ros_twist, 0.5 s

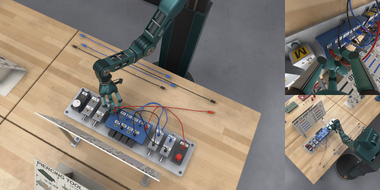R 597 -84 76, 48 55 -68, 45 51 73, 21, tips 0 30 106, 12 7 152, -12 7 152. Base. Camera 975 245 1233, -40 -19 -90, -46 89 2

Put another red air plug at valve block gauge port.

twist: {linear: {x: 0.001, y: 0.001, z: -0.006}, angular: {x: 0.00, y: 0.00, z: 0.00}}
gripper: {position: 0.006}
thumb: {thumb_x: 0.000, thumb_y: -0.001, thumb_z: -0.003}
index: {index_x: 0.018, index_y: 0.011, index_z: 0.007}
middle: {middle_x: -0.019, middle_y: 0.011, middle_z: 0.008}
cmd_vel: {linear: {x: 0.000, y: 0.000}, angular: {z: 0.000}}
